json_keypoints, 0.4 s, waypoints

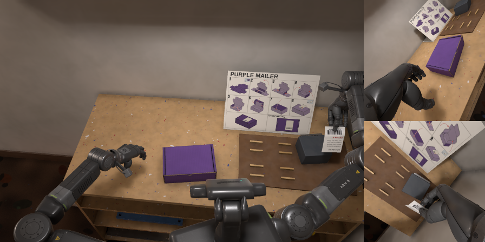R 349 -620 238, -64 24 -73, 68 -26 -68, 0, tips 15 40 123, 21 50 125, 4 51 124, -13 47 122, -27 49 109. L 478 186 174, 5 -7 -100, -60 80 -9, 66, tips 15 -7 125, 21 -87 125, 4 -87 126, -12 -88 122, -27 -89 109. Base. Camera -211 143 1241, 62 -15 -77, -29 -96 -5
{"right": {"points": [425.5, -649.2, 325.5, 342.3, -617.3, 244.5, 356.0, -622.5, 230.9], "thumb": [15.4, 39.5, 123.0], "index": [21.4, 50.3, 124.9], "middle": [3.8, 50.9, 123.6], "ring": [-12.8, 47.0, 122.0], "little": [-27.3, 49.2, 109.4]}, "left": {"points": [472.3, 194.5, 293.1, 452.7, 220.1, 169.9, 503.9, 152.0, 177.2], "thumb": [15.1, -6.8, 124.6], "index": [20.9, -87.1, 125.1], "middle": [4.1, -87.4, 125.6], "ring": [-12.4, -87.7, 121.9], "little": [-27.4, -89.5, 109.1]}, "base": [0.0, 0.0, 0.000]}

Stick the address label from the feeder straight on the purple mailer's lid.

{"right": {"points": [422.5, -646.6, 327.9, 339.8, -614.7, 246.5, 353.5, -619.9, 232.9], "thumb": [16.2, 48.6, 119.1], "index": [20.3, 44.7, 122.7], "middle": [4.2, 48.2, 122.3], "ring": [-12.7, 47.8, 122.0], "little": [-27.1, 50.1, 109.4]}, "left": {"points": [470.0, 196.8, 293.6, 450.2, 222.2, 170.3, 502.3, 154.5, 177.8], "thumb": [15.2, -6.5, 124.6], "index": [20.9, -86.8, 125.1], "middle": [4.0, -87.6, 125.6], "ring": [-12.3, -87.4, 121.9], "little": [-27.3, -89.0, 109.1]}, "base": [-15.4, 72.6, -0.199]}
